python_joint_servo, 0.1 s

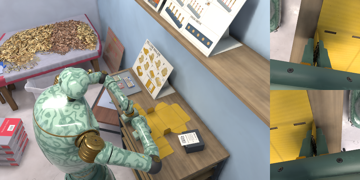R joints 67 32 -88 111 84 -102 21, 416 -102 24, 14 1 -99, -99 -2 -14, 8. L joints 71 23 -92 107 86 -103 30, 413 54 27, 14 1 -99, 99 3 14, 8. Torso joints 309. Base. Camera 21 -848 1346, 30 64 -71, 89 -46 -4
right.servo_j([1.176, 0.554, -1.539, 1.940, 1.467, -1.772, 0.366])
right.gripper.move(0.008)
left.servo_j([1.238, 0.396, -1.608, 1.864, 1.509, -1.802, 0.527])
left.gripper.move(0.008)
torso.move(0.309)
base.move(0.000, 0.000, 0.000)

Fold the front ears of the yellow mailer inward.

right.servo_j([1.186, 0.545, -1.534, 1.909, 1.513, -1.774, 0.342])
right.gripper.move(0.007)
left.servo_j([1.239, 0.393, -1.599, 1.840, 1.543, -1.795, 0.498])
left.gripper.move(0.007)
base.move(0.000, 0.000, 0.001)
